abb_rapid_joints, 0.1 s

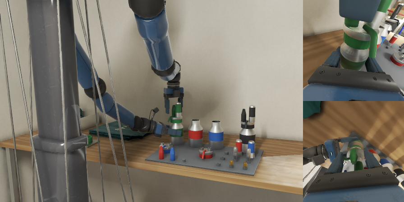R joints -19 48 43 0 -91 150, 658 -11 1023, 0 0 -100, 76 -65 0, 62. L joints -11 26 30 111 -38 53, 650 -29 916, 65 -71 -26, -74 -68 1, 71. Torso joints 830. Base. Camera -775 -730 1338, 85 51 -16, 51 -86 -3
T_ROB_R: MoveAbsJ [-19.5,47.8,43.2,0.1,-90.8,149.9], vmax, fine, tool0;
T_ROB_R: g_MoveTo 61.8;
T_ROB_L: MoveAbsJ [-11.4,25.6,30.3,111.4,-37.7,53.4], vmax, fine, tool0;
T_ROB_L: g_MoveTo 70.8;
Set_torso [830.4];
Set_base [0.0,0.0,0.0];

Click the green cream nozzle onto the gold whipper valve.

T_ROB_R: MoveAbsJ [-19.5,47.2,48.5,0.1,-95.5,149.9], vmax, fine, tool0;
T_ROB_L: MoveAbsJ [-11.4,25.4,30.6,111.3,-37.7,53.6], vmax, fine, tool0;
T_ROB_L: g_MoveTo 60.0;
